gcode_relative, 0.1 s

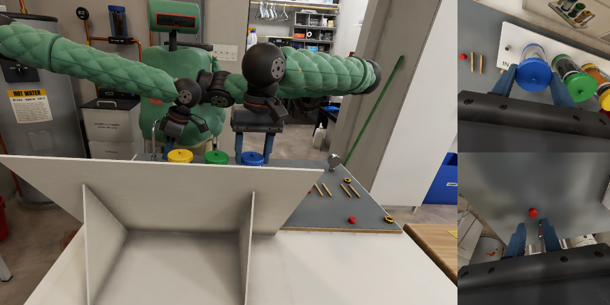R 492 180 964, 8 -30 -95, 97 26 0, 28. L 618 468 1060, 1 -1 -100, 36 -93 1, 56. Base. Camera 1135 521 1314, -88 -19 -43, -24 97 6

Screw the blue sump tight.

T2 G91 G1 X0.0 Y0.0 Z0.0 A-0.1 B0.0 C-3.2 S46.6
